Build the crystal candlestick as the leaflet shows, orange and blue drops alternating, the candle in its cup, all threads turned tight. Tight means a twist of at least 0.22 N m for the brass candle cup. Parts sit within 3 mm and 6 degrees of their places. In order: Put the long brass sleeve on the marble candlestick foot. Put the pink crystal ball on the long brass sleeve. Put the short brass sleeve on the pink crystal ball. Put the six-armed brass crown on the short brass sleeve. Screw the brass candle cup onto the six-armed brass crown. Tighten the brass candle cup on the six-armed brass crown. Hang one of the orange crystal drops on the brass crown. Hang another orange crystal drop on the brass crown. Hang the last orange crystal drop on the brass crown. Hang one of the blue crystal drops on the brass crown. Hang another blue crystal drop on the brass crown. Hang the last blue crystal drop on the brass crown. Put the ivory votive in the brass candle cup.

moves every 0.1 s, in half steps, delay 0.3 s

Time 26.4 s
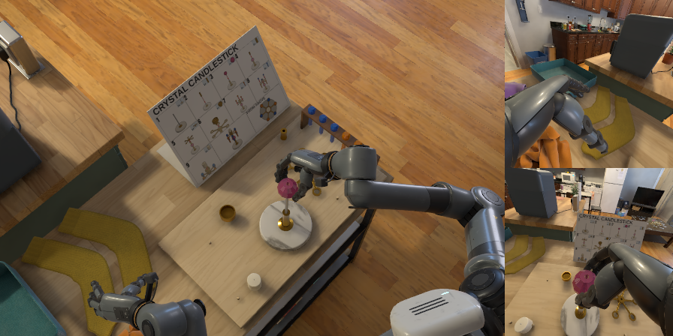C562 R507789392459587473446500584044t517510624i526571625m506569625r486543556e621791375 L407804334483572567597500525096t517513622i529394623m506393625r482393621e472817238

hold
R500502500
R499508502
R500510500
R502510501
R502512501
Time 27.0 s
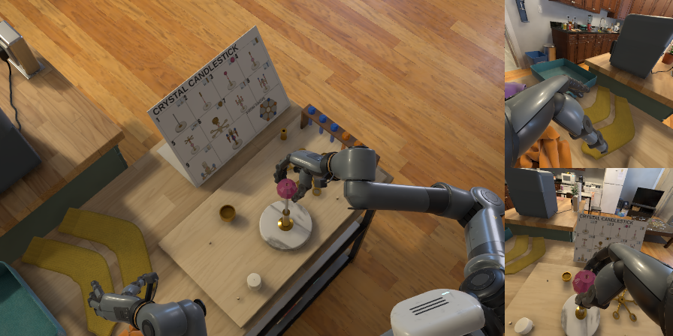C562 R507789392459587473446500584044t517510624i526571625m506569625r486543556e621791375 L407804334483572567597500524096t517513622i529394623m506393625r482393621e472817238

R500498500
hold
hold
hold
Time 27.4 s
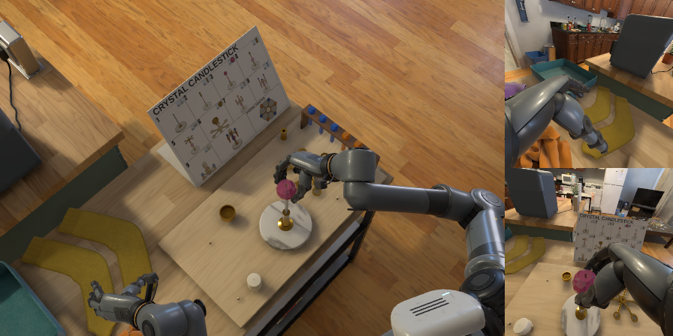C562 R507791392458587473446500584044t518510624i526571625m506569625r486543556e621792374 L407804333483572567597500524096t517513622i529394623m506393625r482393621e472817238

hold
hold
R509490505
R517480511501500498500
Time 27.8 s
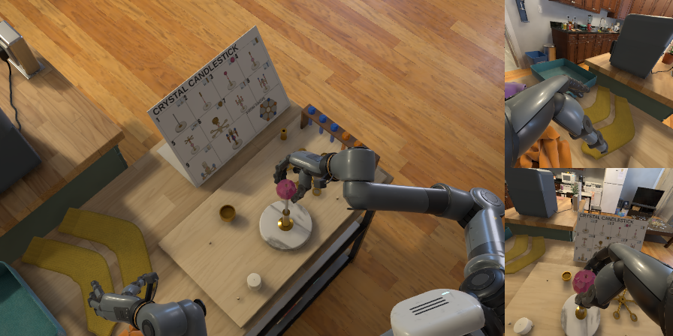C562 R507790392459587473446500584044t517510624i526571625m506569625r486543556e621791375 L407804334483572567597500524096t517513622i529394623m506393625r482393621e472817238

R532482518502500494500t500512499i499492498
R541488526505500493500
R538494523504498495500
R528496517503498497500
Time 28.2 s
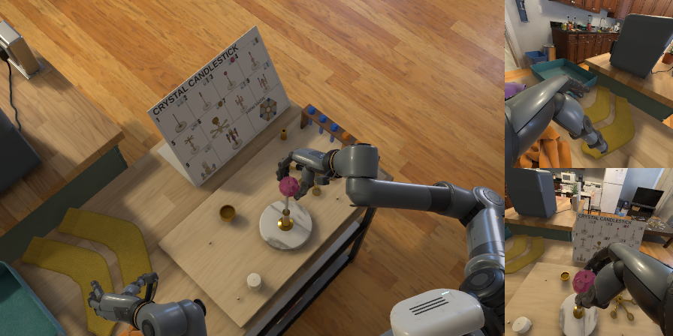C562 R509788393460588474446501584044t517510624i526571625m506569625r486543556e622790375 L407804334483572567597500524096t517513622i529394623m506393625r482393621e472817238

R514496509
R504498501
hold
hold
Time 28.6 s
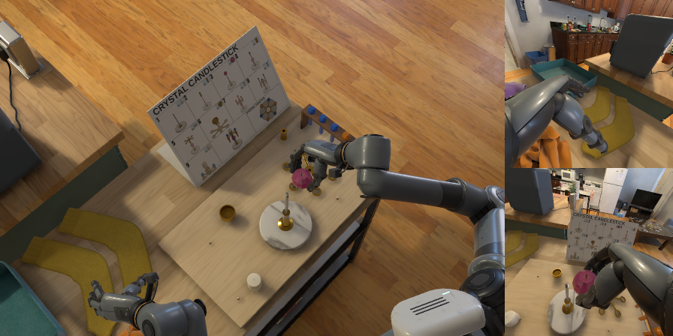C562 R517787398463590476445500584044t516509624i526571625m506569625r486543556e627788374 L407804334483572567597500524096t517513622i529394623m506393625r482393621e472817238

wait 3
R488502493497500501500
R476504485495500502500
R467506479494500504500
R463508478494500504500
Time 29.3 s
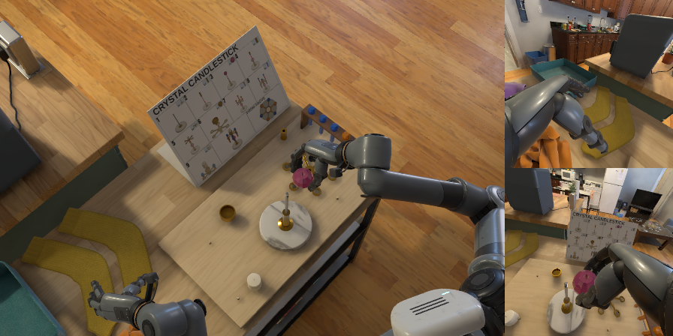C562 R517787398463590476445500584044t516509624i526571625m506569625r486543556e627788374 L407804334483572567597500524096t517513622i529394623m506393625r482393621e472817238

R469508480494500504500
R480504486
R490500492
hold
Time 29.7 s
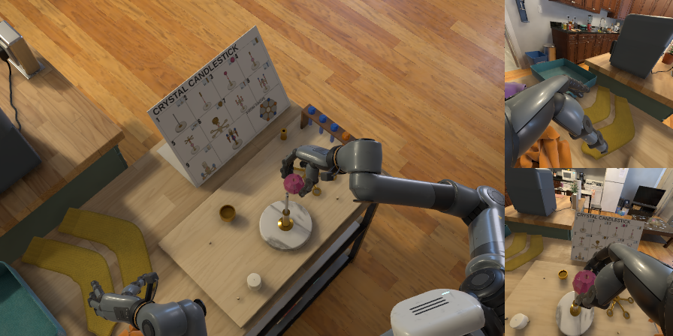C562 R510788394461588472445502584044t516509624i526571625m506569625r486543556e622790375 L407804334483572567597500525096t517513622i529394623m506393625r482393621e472817238

hold
Rt503513499
R500500500
R500504500
R503508499
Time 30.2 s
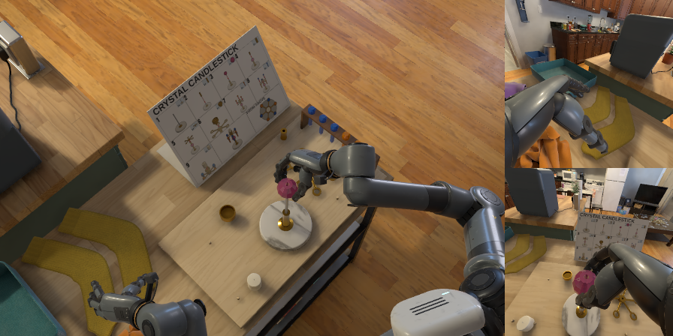C562 R507789392460587471445503584044t516509624i526571625m506569625r486543556e620791375 L407804334483572567597500524096t517513622i529394623m506393625r482393621e472817238

R503510499
R500510500
R500510500
R500510500
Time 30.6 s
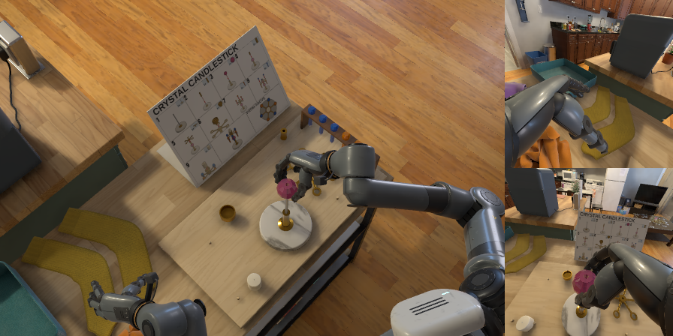C562 R507790392460587471445503584044t517510624i526571625m506569625r486543556e621791375 L407804334483572567597500524096t517513622i529394623m506393625r482393621e472817238

Rt500512499
hold
hold
R501516498
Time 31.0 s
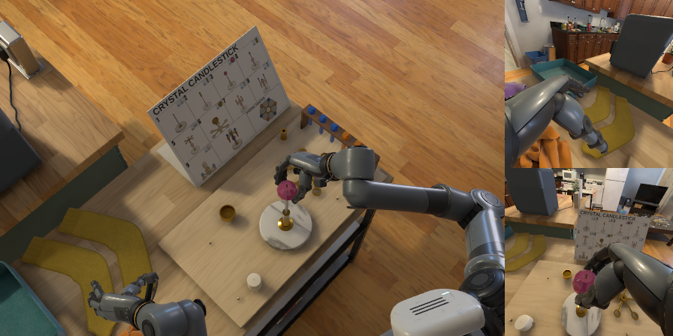C562 R507792392460587471445503584044t517510624i526571625m506569625r486543556e621792374 L407804334483572567597500524096t517513622i529394623m506393625r482393621e472817238

R501536498
R501556498
R500570500
R500574500
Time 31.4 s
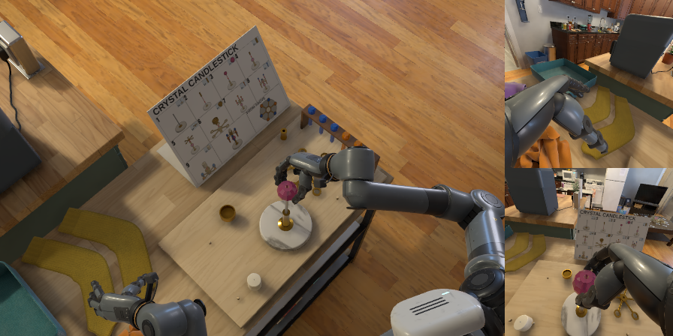C562 R507794392460587471445503584044t516509624i526571625m506569625r486543556e622793374 L407804334483572567597500524096t517513622i529394623m506393625r482393621e472817238

R501572498
R501560498
R501548498t501509500i500495499m500496499
R501536498t500503500i500498500m500499500
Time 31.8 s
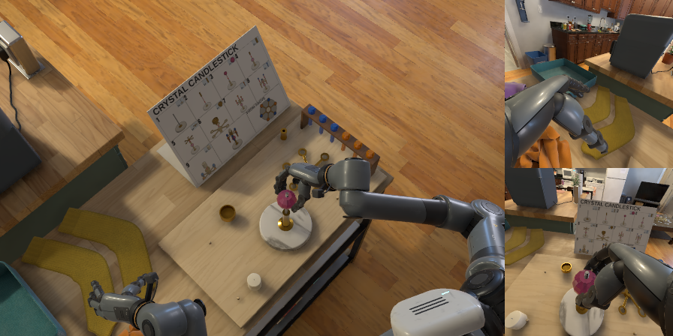C562 R507808392460587471445503584044t516509623i526571625m506569625r486543556e624798369 L407804334483572567597500524096t517513622i529394623m506393625r482393621e472817238

R501524498t500499500i500501500m500501500
R501512498t500499500i500501500
Rt500498500i500501500m500501500
Rt500497500i500502500m500502500
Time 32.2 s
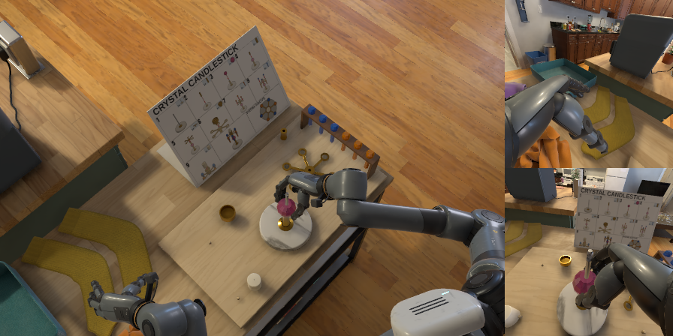C562 R507819392460587471445503584045t516509624i526572625m506569625r486543556e626802365 L407804334483572567597500524096t517513622i529394623m506393625r482393621e472817238

R500500500t500495500i501507500m500507500r500499502
Rt501496500i501512500m500516499r500499505
Rt501499500i501509500m500512499r500499505
R502496501t501505500i500495500m500495499r500498508
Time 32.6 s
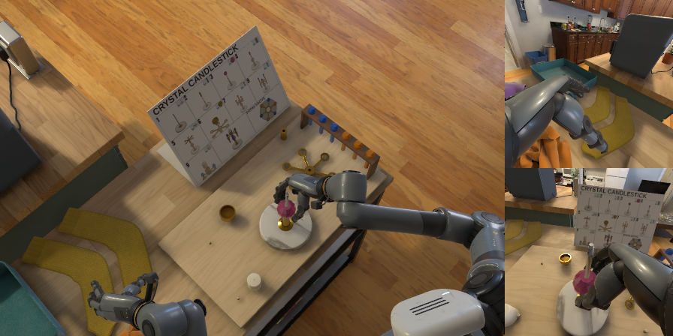C562 R507820392460587471445503584052t516505624i526575625m506573625r486543557e626803365 L407804334483572567597500524096t517513622i529394623m506393625r482393621e472817238

R507484505t500511500i499492500m500493500e508488507
R515468512500502500500t500513500i499494500m500495500
R525452524500504500500t500507500m500499500
R530446535498508499500t500501500i500498500m500498500
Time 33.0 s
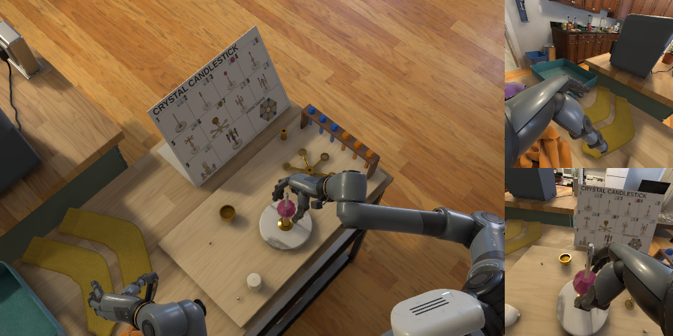C562 R508820392460587471445503584056t517506624i526579625m506579625r487541564e626803365 L407804334483572567597500524096t517513622i529394623m506393625r482393621e472817238

R520468548498520499500t501505499i499493499m500493499r500500497
R509500557500532500500t501509499i499492499m500492499
R501520560503536499500t500504500i500499500m500499500r500500501
R499526559503538499500t500501500i500502500m500501500
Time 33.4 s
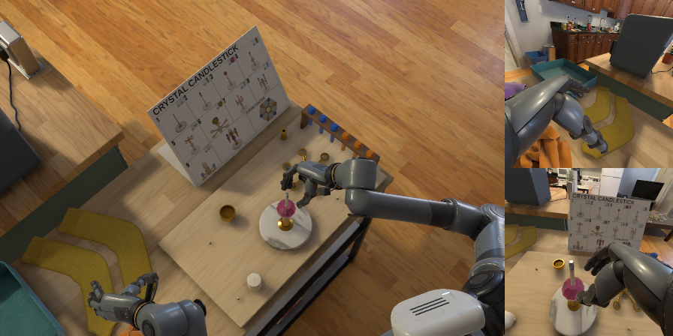C562 R513810398458587473450503586044t517515624i526575625m506575625r487540566e629798367 L407804334483572567597500524096t517513622i529394623m506393625r482393621e472817238

R498526557500538500500i500504501m500503501
R498526557500538500500i500502500
R500526558503538499500
R500528558503536499500
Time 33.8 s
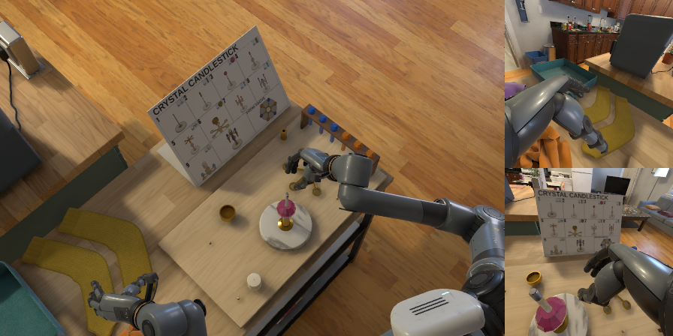C562 R513815412453587486478503597035t517520623i526572625m506572624r487540566e624801367 L407804334483572567597500525096t517513622i529394623m506393625r482393621e472817238

R498528557501536498500e464506506
R497526559501538498500e459502506
R497524559503538499500e456502505
R498526557503538499500e454502504
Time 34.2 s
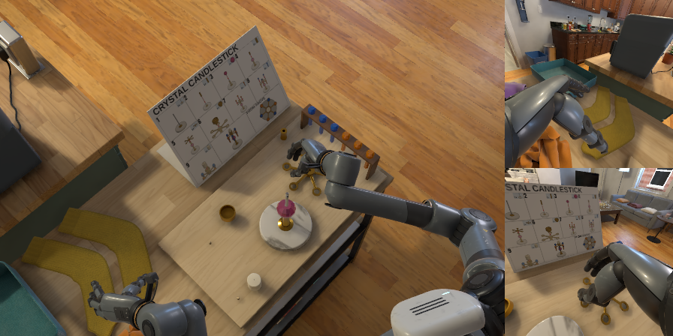C562 R513820424451587498501503600036t517520623i526573625m506573625r487540566e619803367 L407804334483572567597500525096t517513622i529394623m506393625r482393621e472817238

R498526557503538499500
R498526557503538499500
R497526559502538501500
R497526559500536500500
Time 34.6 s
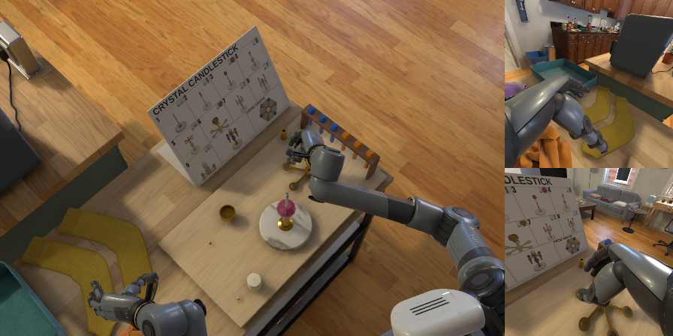C562 R513825437454588512529502596036t517520623i526573625m506573625r487540566e609803369 L407804334483572567597500525096t517513622i529394623m506393625r482393621e472817238

R498526557501536498500
R496524556503536499500
R496522552503532499500
R497518544501528498500
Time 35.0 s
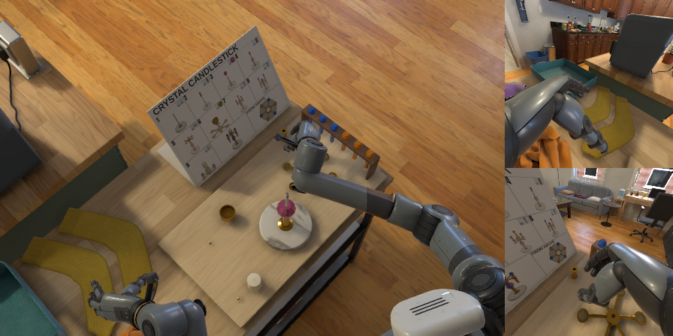C562 R513831450459588524554502584036t517520623i526573625m506573625r487540566e597802370 L407804334483572567597500525096t517513622i529394623m506393625r482393621e472817238

R498512529500520500500
R499508519502512501500
R501504509502506501500
hold
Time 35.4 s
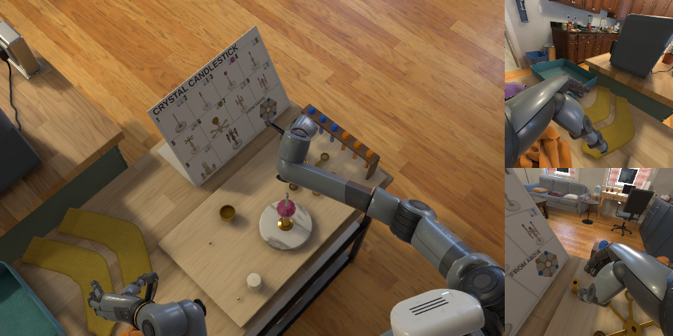C562 R512836461467588533572500570036t517520623i526573625m506573625r487540566e582796371 L407804334483572567597500525096t517513622i529394623m506393625r482393621e472817238

hold
Rm500502500
hold
Rm500503500
hold
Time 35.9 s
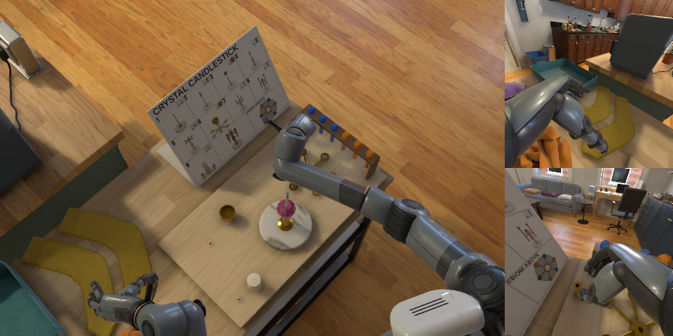C562 R512836462468588535574500567036t517520623i526573625m506572625r487540566e578794370 L407804333483572567597500525096t517513622i529394623m506393625r482393621e472817237

hold
R497514503m500503500
R492526505m500504500
R487534506m500502500
R485536507t500502501i500497500m500497500
R486532508t500504501i500495500m500495500
R491520507m500495500
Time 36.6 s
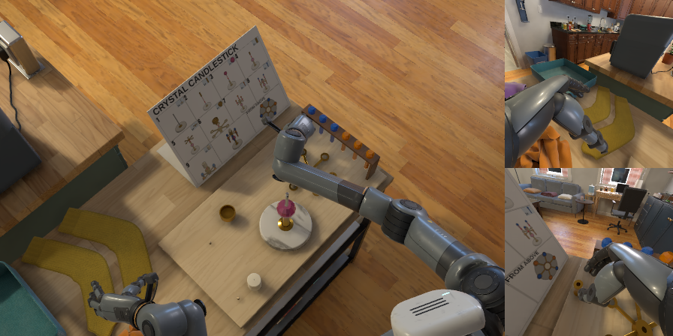C562 R511839463468588535574500567037t517520623i526573625m506575625r487540566e576794370 L407804334483572567597500524096t517513622i529394623m506393625r482393621e472817238

R496510505t500505500i500495500m500495500
Rt500505500i500495500m500495500
Rt500505500i500495500m500495500
Rt500505500i500495500m500495500
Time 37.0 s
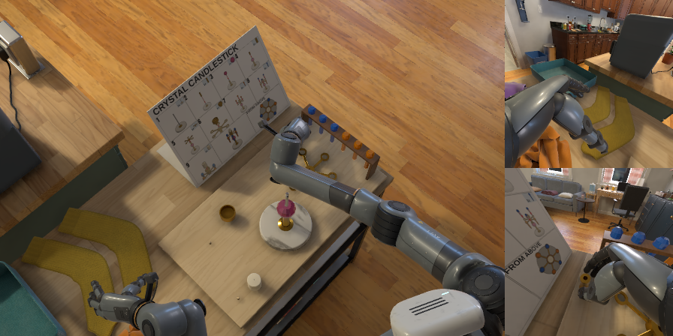C562 R509846465468588535574500567030t517523624i526569625m506571625r487540566e569791368 L407804334483572567597500524096t517513622i529394623m506393625r482393621e472817238

Rt500505500i500495500m500495500
Rt500506500i500495500m500495500
Rt500500499i500499500m500495500
Rt500500499i500500499m500495500
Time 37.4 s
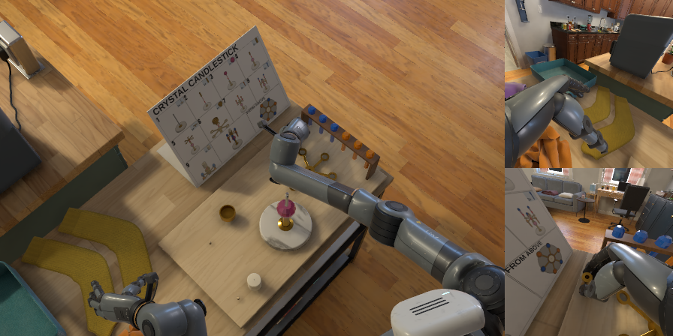C562 R509846465468588535574500567019t517529624i525563625m506565625r487540566e568791367 L407804334483572567597500524096t517513622i529394623m506393625r482393621e472817238

Rt500505499i500497499m500499500
Rt500510498i500495499m500499499r500500499
R500498500m500500499r500500497
R500484500t501508498m500498499
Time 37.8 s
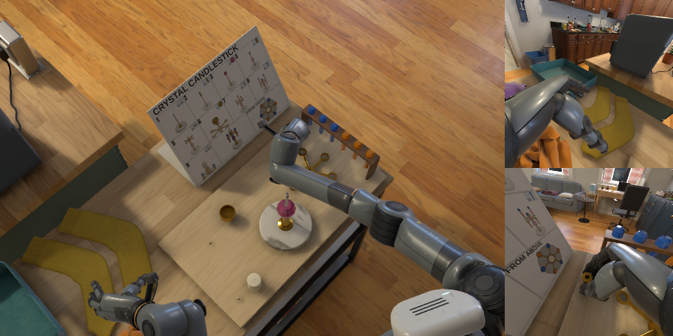C562 R509846465468588535574500567015t517529624i525562625m506559625r487540566e568791367 L407804334483572567597500524096t517513622i529394623m506393625r482393621e472817238

R501468498r500500497
R503454493500496500500r500500497
R504448484500490500500e551514519
R506446468500480500500i499494498m500497498r500501498e570524518
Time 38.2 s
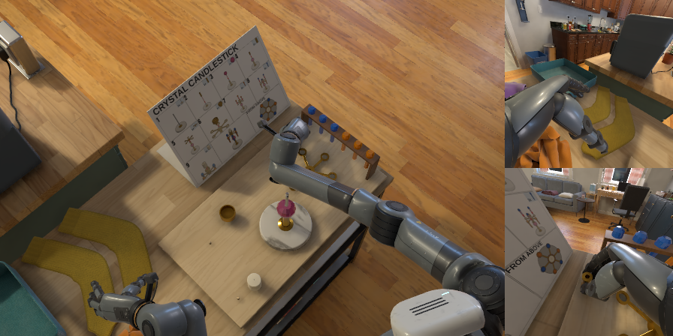C562 R508845465468588535574500567013t516531624i525562625m506560625r487540564e569791368 L407804334483572567597500525096t517513622i529394623m506393625r482393621e472817238

R506452449498472499500t502508498r500501498e579532510
R510454440500466500500t502509498r500501498
R509452437500462500500r500501498
R509452437500462500500t501509498
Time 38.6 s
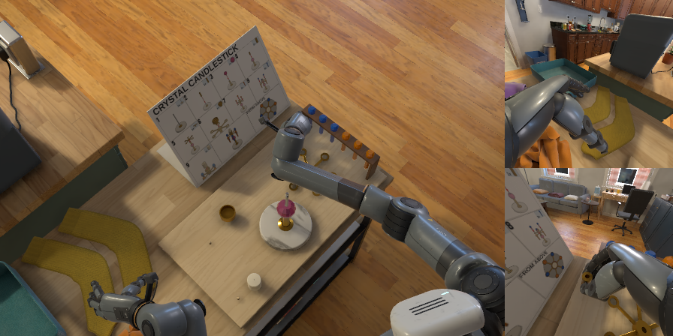C562 R509835461465588533569500573013t516531624i525562625m506560625r487541561e579794371 L407804334483572567597500524096t517513622i529394623m506393625r482393621e472817238

R508452437498462499500
R508454437498464499500
R506454438500464500500e555500501
R506454438500462500500
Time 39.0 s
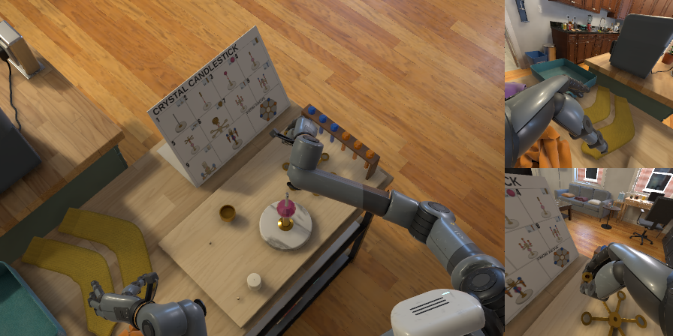C562 R510824447458588523548500588013t517531624i525562625m506560624r487542559e596801371 L407804334483572567597500524096t517513622i529394623m506393625r482393621e472817238

R507452436498462499500
R507452436498462499500
R506452438498462499500
R506454438498462499500
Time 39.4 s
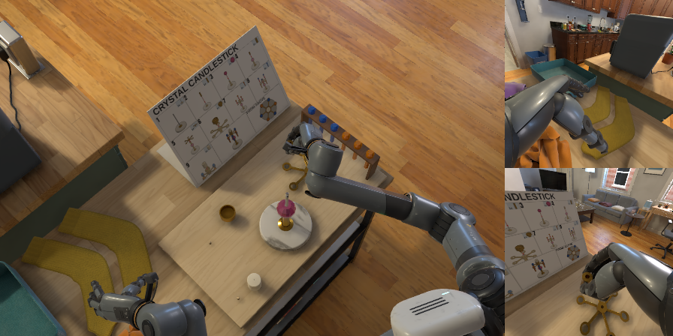C562 R512814434454588511523500597013t517531624i525562625m506560624r487542559e608801370 L407804334483572567597500524096t517513622i529394623m506393625r482393621e472817238

R506452438500462500500
R506452438500462500500e530484505
R506452438498462499500
R506452438498464499500
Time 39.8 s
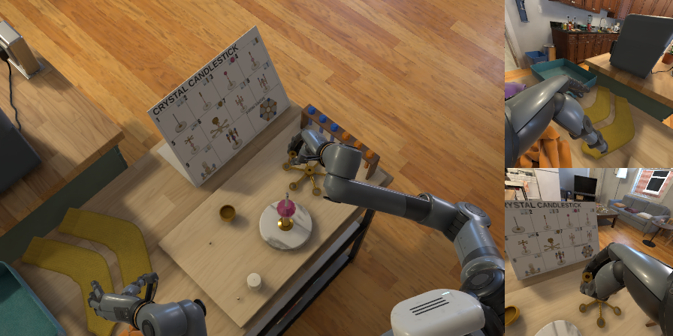C562 R513804420453588498496500600013t517531624i525562625m506560624r487542559e616800370 L407804334483572567597500524096t517513622i529394623m506393625r482393621e472817238

R505452440500464500500
R505458446500468500500
R503466456498472499500
R501476468497480501500
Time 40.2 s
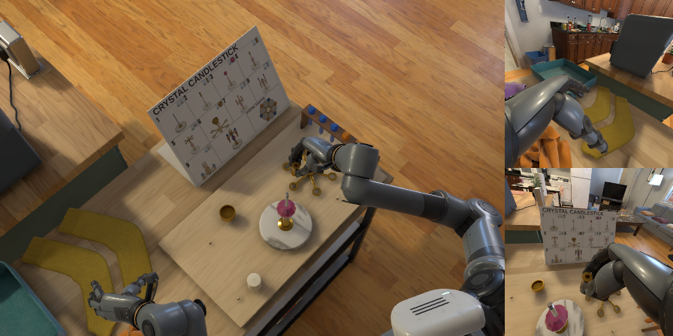C562 R514794406455588486469500595013t517531624i525562625m506560624r487542559e621797371 L407804334483572567597500524096t517513622i529394623m506393625r482393621e472817237

R501482479499488502500
R502492490500494500500
hold
hold
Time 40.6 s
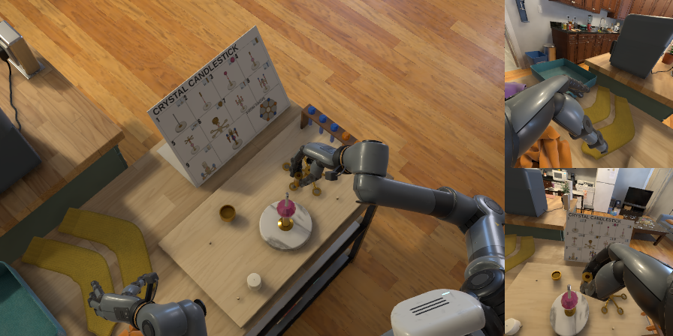C562 R515787396459588477451500587013t517531624i525562625m506560624r487542559e622795372 L407804334483572567597500524096t517513622i529394623m506393625r482393621e472817237

hold
hold
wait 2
R491500495
R481504487501500498500
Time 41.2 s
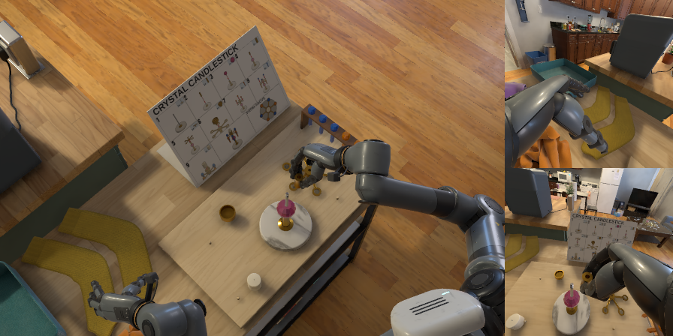C562 R515786395460588476448500586013t517531624i525562625m506560624r487542559e622795372 L407804334483572567597500524096t517513622i529394623m506393625r482393621e472817238

R475506482
R473506481501500496500
R476504485
R483502489
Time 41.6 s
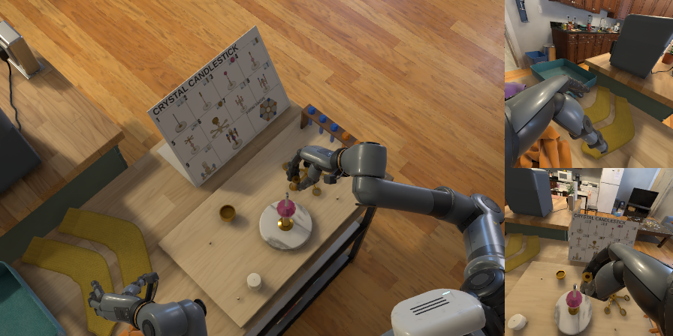C562 R512787393460589476448500586013t517531624i525562625m506560624r487542559e619795373 L407804334483572567597500525096t517513622i529394623m506393625r482393621e472817238

hold
hold
Rt503509498i499493498r500500499
R500500500
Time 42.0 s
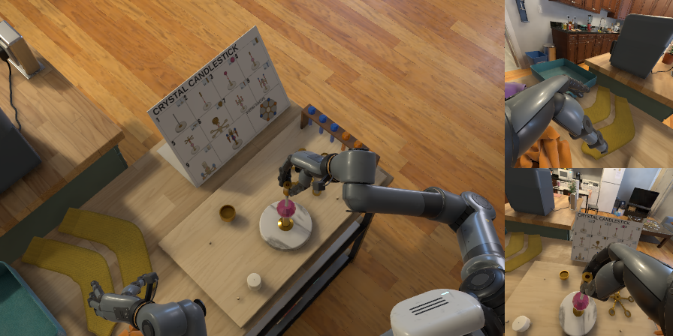C562 R508788391462589476448501586013t517531624i525562625m506560624r487542559e616795374 L407804334483572567597500525096t517513622i529394623m506393625r482393621e472817238

hold
R500504500
R500508500
R501510498
